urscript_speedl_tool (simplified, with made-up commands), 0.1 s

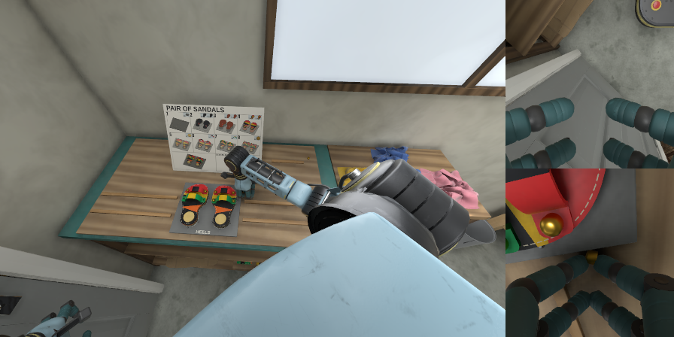R -19 685 383, 15 99 -4, 24 0 97, 3, tips 19 -8 131, 19 11 131, -19 6 131, -19 -6 131. L -428 604 -53, -11 98 13, 63 17 -76, 22, tips 19 19 109, 19 -19 109, -19 -19 109, -19 19 109. Base. Head -40 53. Camera 1565, 0 80 60, 100 0 0

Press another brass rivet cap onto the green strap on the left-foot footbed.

right: speedl(in_tool([-0.001, 0.005, -0.010, 0.00, 0.00, 0.00]), a=5)
right: rq_move(254)
right: set_thumb([0.000, 0.000, 0.000])
right: set_index([0.000, 0.000, 0.000])
right: set_middle([0.000, 0.000, 0.000])
right: set_ring([0.000, 0.000, 0.000])
left: speedl(in_tool([0.000, 0.000, 0.000, 0.00, 0.00, 0.00]), a=5)
left: rq_move(206)
left: set_thumb([0.000, 0.000, 0.000])
left: set_index([0.000, 0.000, 0.000])
left: set_middle([0.000, 0.000, 0.000])
left: set_ring([0.000, 0.000, 0.000])
set_base([0.000, 0.000, 0.00])
set_head([0.00, 0.00])
